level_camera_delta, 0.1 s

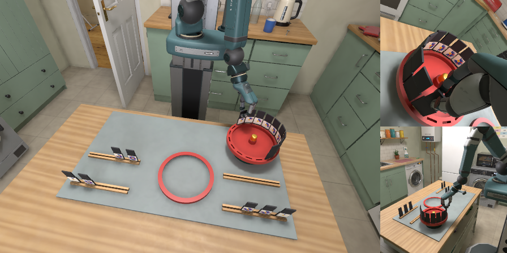R 253 520 594, 0 100 0, 53 0 -85, 0, tips 15 39 125, 21 55 125, 4 52 126. Base. Camera 1479, 3 72 69, 100 -5 0

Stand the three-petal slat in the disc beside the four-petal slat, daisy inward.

R501500501500500500500t500499500i500501500m500501500 B500500500
